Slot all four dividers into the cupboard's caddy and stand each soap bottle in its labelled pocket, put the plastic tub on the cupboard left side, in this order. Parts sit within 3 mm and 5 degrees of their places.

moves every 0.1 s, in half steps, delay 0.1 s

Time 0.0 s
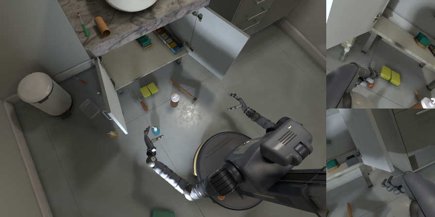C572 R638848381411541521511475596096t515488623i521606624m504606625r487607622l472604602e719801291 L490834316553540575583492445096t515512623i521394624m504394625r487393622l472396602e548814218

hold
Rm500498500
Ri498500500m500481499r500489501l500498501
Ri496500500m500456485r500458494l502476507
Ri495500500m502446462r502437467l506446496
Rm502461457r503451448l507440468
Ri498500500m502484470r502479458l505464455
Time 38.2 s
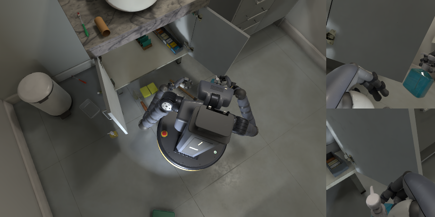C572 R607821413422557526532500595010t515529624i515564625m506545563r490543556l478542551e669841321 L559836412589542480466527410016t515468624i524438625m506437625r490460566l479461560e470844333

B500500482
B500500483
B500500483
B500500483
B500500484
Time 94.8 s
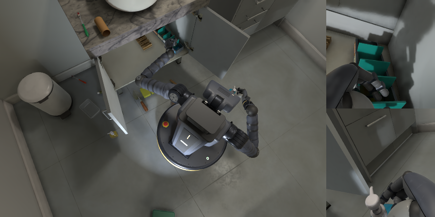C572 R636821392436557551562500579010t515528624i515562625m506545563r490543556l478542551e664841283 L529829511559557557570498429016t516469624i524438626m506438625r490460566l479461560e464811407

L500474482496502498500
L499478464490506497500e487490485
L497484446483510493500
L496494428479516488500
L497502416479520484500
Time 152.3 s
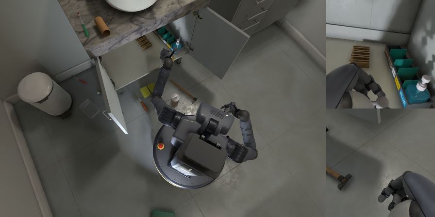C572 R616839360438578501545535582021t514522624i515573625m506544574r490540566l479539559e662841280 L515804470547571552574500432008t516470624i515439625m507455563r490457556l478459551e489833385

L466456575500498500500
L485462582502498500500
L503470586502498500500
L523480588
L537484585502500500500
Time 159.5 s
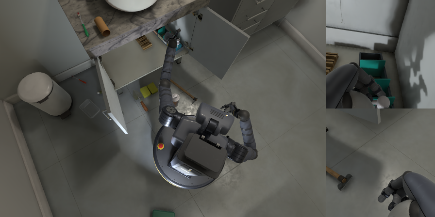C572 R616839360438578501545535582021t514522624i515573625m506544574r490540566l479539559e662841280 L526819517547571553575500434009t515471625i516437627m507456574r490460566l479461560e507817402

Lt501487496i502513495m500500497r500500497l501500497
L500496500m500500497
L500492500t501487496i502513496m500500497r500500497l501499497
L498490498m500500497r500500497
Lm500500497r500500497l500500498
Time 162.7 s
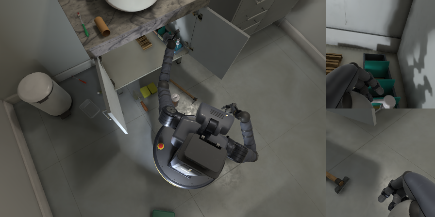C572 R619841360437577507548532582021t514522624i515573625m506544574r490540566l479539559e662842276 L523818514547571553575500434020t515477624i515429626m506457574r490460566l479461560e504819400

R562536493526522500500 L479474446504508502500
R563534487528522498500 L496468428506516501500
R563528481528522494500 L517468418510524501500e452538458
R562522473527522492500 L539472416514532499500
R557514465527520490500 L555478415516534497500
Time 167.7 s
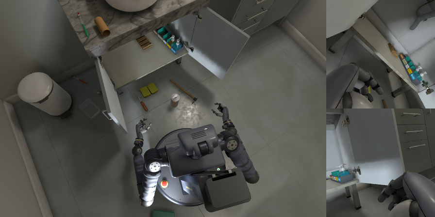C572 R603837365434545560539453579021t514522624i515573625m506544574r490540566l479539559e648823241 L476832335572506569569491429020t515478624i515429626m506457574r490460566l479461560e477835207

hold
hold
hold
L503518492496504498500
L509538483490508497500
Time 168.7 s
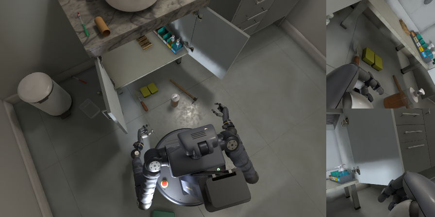C572 R603837365434545560540453579021t514522624i515573625m506544574r490540566l479539559e647823241 L479855325583513555556472422020t515478624i515429626m506457574r490460566l479461560e473831203

L469588468485516491500
L446576476491514493500
L427560486499510494500
L412544499504504496500
L405532510502502500500
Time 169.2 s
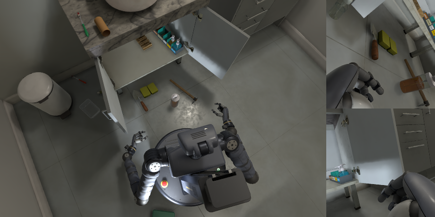C572 R603837365434545560540453579021t514522624i515573625m506544574r490540566l479539559e647823241 L466873319589509545545465418020t515478624i515429626m506457574r490460566l479461560e469835208

L401520520498500504500
L402512528497500508500
L405508536495498510500
L407504540493498513500
L407498544491498517500
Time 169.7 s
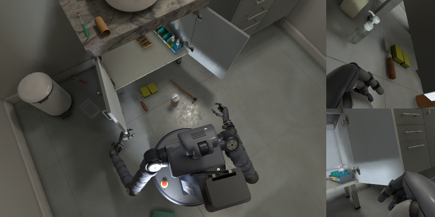C572 R603837365434545560540453579021t514522624i515573625m506544574r490540566l479539559e647823241 L439877326588515545547466419020t515478624i515429626m506457574r490460566l479461560e455839222

L410494548492496519500
L412492552492498519500
L414490553492498521500
L417486557492500525500
L417484559494502527500
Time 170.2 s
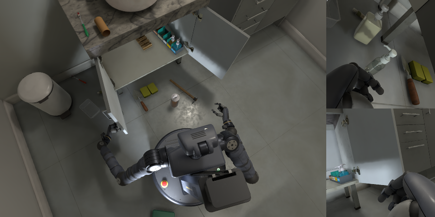C572 R603837365434545560540453579021t514522624i515573625m506544574r490540566l479539559e647823241 L412876342582536544555470422020t515478624i515429626m506457574r490460566l479461560e435835241

L419482563496502526500
L423482565496502528500
L425478566497504530500
L425476568497506532500
L429476568497506532500
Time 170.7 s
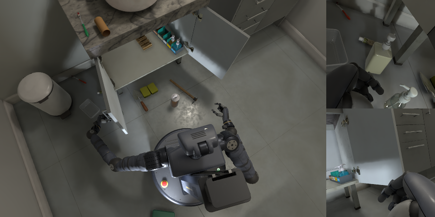C572 R603837365434545560540453579021t514522624i515573625m506544574r490540566l479539559e647823241 L393872358573556539558481421020t515478624i515429626m506457574r490460566l479461560e426829260

L435476566499506530500
L448480555500504526500
L465486541500504520500
L482492522
hold
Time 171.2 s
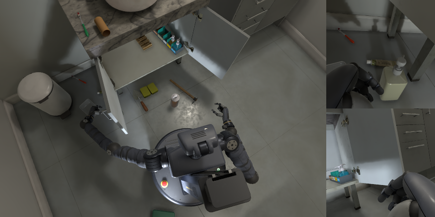C572 R603837365434545560540453579021t514522624i515573625m506544574r490540566l479539559e647823241 L378867372560572535556493418020t515478624i515429626m506457574r490460566l479461560e422819285

hold
L500500500
B500500501
B500500506
B500500516
B500500528
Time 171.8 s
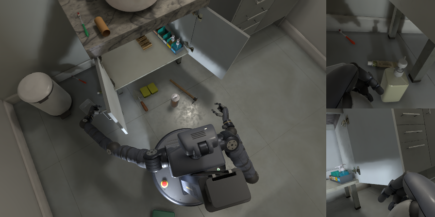C572 R603837366434545560539453579021t514522624i515573625m506544574r490540566l479539559e647823242 L377867371560572536557493418020t515478624i515429626m506457574r490460566l479461560e422819284

R498500500 L498500498 B500500538
B500500547
L500500498 B500500556
L500500498 B500500564
B500500570
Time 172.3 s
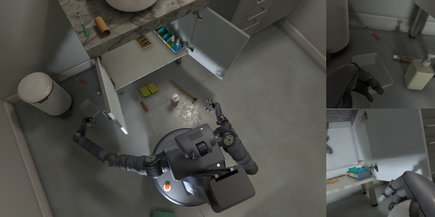C572 R583837373424545547525453585021t514522624i515573625m506544574r490540566l479539559e649823262 L360867338553572546571493429020t515478624i515429626m506457574r490460566l479461560e419819258

R498500502 B500500574
L500500498 B500500576
R500500500 B500500578
B500500578
B500500576
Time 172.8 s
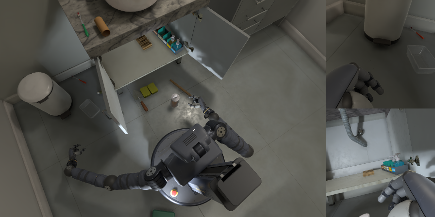C572 R553837379415545526502453588021t514522624i515573625m506544574r490540566l479539559e645824285 L346867287539572558586493450020t515478624i515429626m506457574r490460566l479461560e423819228

B500500572
B500500567
B500500560
L500500502 B500500552
B500500543
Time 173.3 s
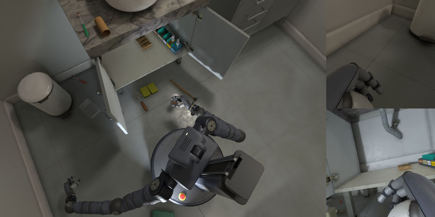C572 R521837375411545503479453586021t514522624i515573625m506544574r490540566l479539559e635824310 L346867233523572566596493474020t515478624i515429626m506457574r490460566l479461560e436819196

R502500500 L500500502 B500500533
B499500522
L498500502 B500500511
R502500502 L498498504 B504500504
B516500504
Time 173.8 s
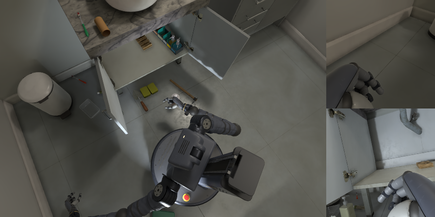C572 R508837372411545493469453583021t514522624i515573625m506544574r490540566l479539559e629823319 L350867211515572568599493486020t515478624i515429626m506457574r490460566l479461560e444819184

R500500500 B530500509
B544501513
B552501516
B557501516
B556501516
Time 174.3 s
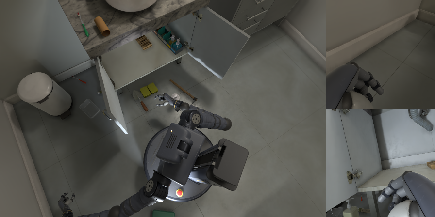C572 R489837378411545489466453581021t514522624i515573625m506544574r490540566l479539559e611823331 L337867212512572569599493489020t515478624i515429626m506457574r490460566l479461560e431819188

B551501515
L500500500 B541501513
B528500508
B513500503
B502500496
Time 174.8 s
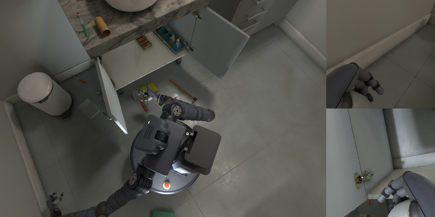C572 R460837387412545485462453580021t514522624i515573625m506544574r490540566l479539559e585823345 L318867212509572569600493495020t515478624i515429626m506457574r490460566l479461560e413819194

B499500488
B499500477
R502500500 L500500502 B500500466
B500500456
L498500502 B500500447
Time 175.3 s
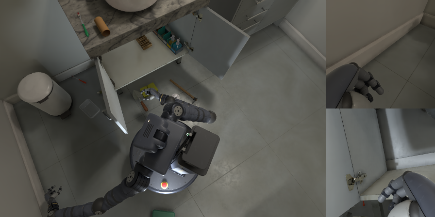C572 R469837391411545492469453582021t514522624i515573625m506544574r490540566l479539559e592823337 L312867229514572568599493486020t515478624i515429626m506457574r490460566l479461560e405819205

R500500502 L498500502 B500500440
B500500433
L500500502 B500500428
R502500500 B500500424
B500500422
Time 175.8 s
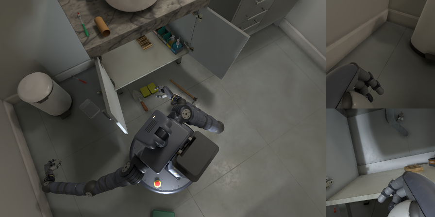C572 R498837397412545514490453588021t514522624i515573625m506544574r490540566l479539559e604822315 L306867279531572563592493462020t515478624i515429626m506457574r490460566l479461560e389819235

B500500422
B500500422
B500500424
B500500428
B500500434
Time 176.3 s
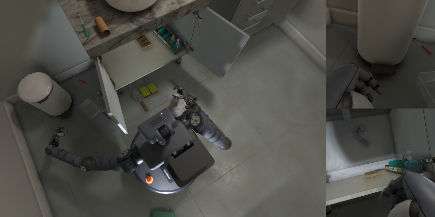C572 R533837396420545539516453587021t514522624i515573625m506544574r490540566l479539559e610822286 L315867339548572551577493437020t515478624i515429626m506457574r490460566l479461560e381819271

B500500440
B500500448
R498498500 L500500498 B500500457
B500500466
B500500476
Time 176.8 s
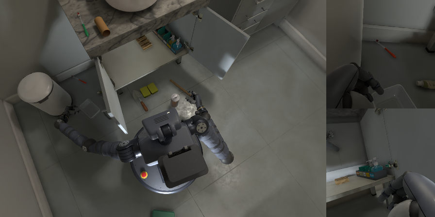C572 R555836389429545554532453582021t514522624i515573625m506544574r490540566l479539559e610822270 L330867375556572541564493424020t515478624i515429626m506457574r490460566l479461560e382819292

L498500498 B500500487
R498502502 L498500496
hold
R500500500
hold
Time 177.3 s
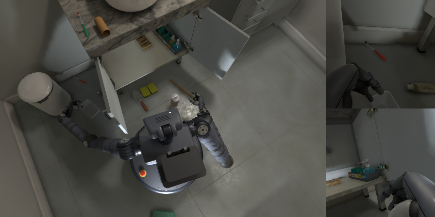C572 R559837387431545557536453581021t514522624i515573625m506544574r490540566l479539559e609823265 L334867383558572538561493421020t515478624i515429626m506457574r490460566l479461560e382819298

hold
hold
Lt500503501i500496501m500500503
Lt500513502i501486502m499498518
Lt500524501i503474501m498478541
Lt501529498i507473498m497448545
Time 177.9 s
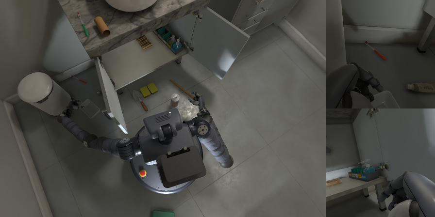C572 R559836387431545557536453581021t514522624i515573625m506544574r490540566l479539559e609823265 L334867382558572538561493421034t515486626i516419628m506456588r490460566l479461560e382819298

Lt501522496i506481496m501447528
Li505491498m502461508
Lt500504499m502482500
hold
hold
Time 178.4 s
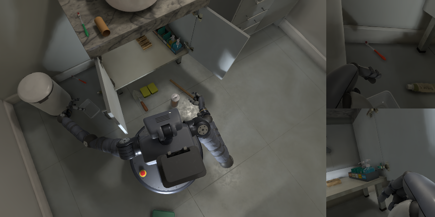C572 R559836387431545557536453581021t514522624i515573625m506544574r490540566l479539559e609823265 L334867382558572538561493421096t515513623i524395624m506395626r490460566l479461560e382819298

hold
L519502506504506498500
L539508515507512493500t500496501i500507501m500504500
L566516523511518489500m500505500
L585518529515522487500t500494501
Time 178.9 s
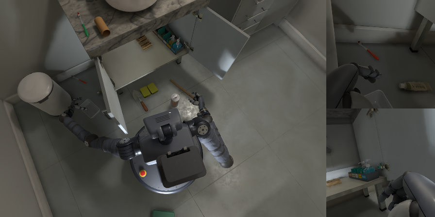C572 R559836387431545557536453581021t514522624i515573625m506544574r490540566l479539559e609823265 L342869385564567537554495416095t515509624i524400625m506397625r490460566l479461560e384822299

L589524533517522487500t500497501m501500500
L585528531515520489500t500493501i500503501m500502500r500500499l500499499
L566524527509514493500t500499500i500500501m500503500r500500501l500499500
L546518520504506496500t500497500i500502500m500502500r499500500
L523508510t499502499i500499499m500501500r500500501l500500501
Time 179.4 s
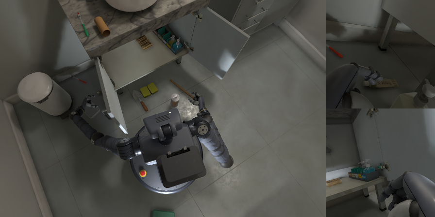C572 R559836387431545557536453581021t514522624i515573625m506544574r490540566l479539559e609823265 L363875393575558533540500408087t516503625i524403626m506401625r490460566l478460559e391829303

L508504503
Li500498500
L500500500t500501500
L502500500
L517506507
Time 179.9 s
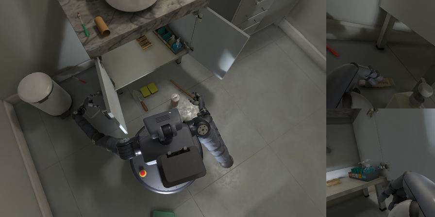C572 R559836387431545557536453581021t514522624i515573625m506544574r490540566l479539559e609823265 L364875393575557533540500408089t515505624i524401626m506401625r490460566l478461560e392830303

L533514515
L546522520
L550522522
L548520520
L542516517
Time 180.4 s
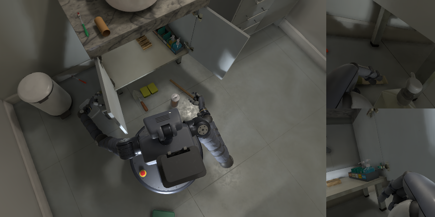C572 R559836387431545557536453581021t514522624i515573625m506544574r490540566l479539559e609823265 L374880398575557533540500409089t515505624i524401626m506401625r490460566l478461560e396835301

L535516515
L529514514
L519508508
hold
hold
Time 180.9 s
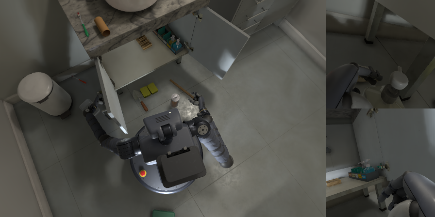C572 R559836387431545557536453581021t514522624i515573625m506544574r490540566l479539559e609823265 L382883401575557533540500409089t515505624i524401626m506401625r490460566l478461560e400839301

Lt500496500i500503500m500504500
Lt500495500i500504500m500505500
Lt500495500i500504500m500505500
Lt500495500i500504500m500505500
Lt500495500i500504500m500505500
Lt500495500i500504500m500505500
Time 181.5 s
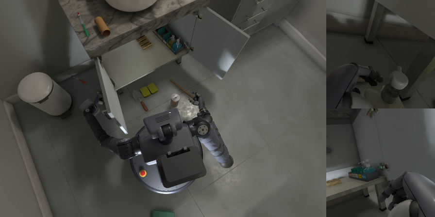C572 R559836387431545557536453581021t514522624i515573625m506544574r490540566l479539559e609823265 L382883401575557533540500409076t515498624i524407626m506408625r490460566l478461560e400839301

Lt500495500i500504500m500505500
Lt500496500i500504500m500505500
Lt500496500i500504500m500505500
Lt500501500i500504500m500505500
Li500504500m500500499
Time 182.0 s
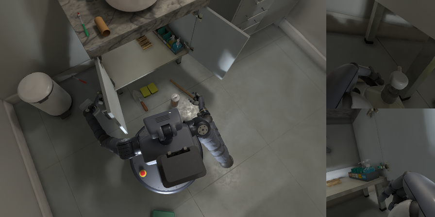C572 R559836387431545557536453581021t514522624i515573625m506544574r490540566l479539559e609823265 L382883401575557533540500409065t515494624i524415626m506415626r490460566l478461560e400839301

Li500504500m500499500
Li500499500
Lt500492500i500503500m500504500r500500499l501500499
Lt501484500i499507500m500509499r500500497l501500497
Lt501478498i499510499m500511498
Lr500500497l501500497
Lt501478498i499510499m500511498r500500497
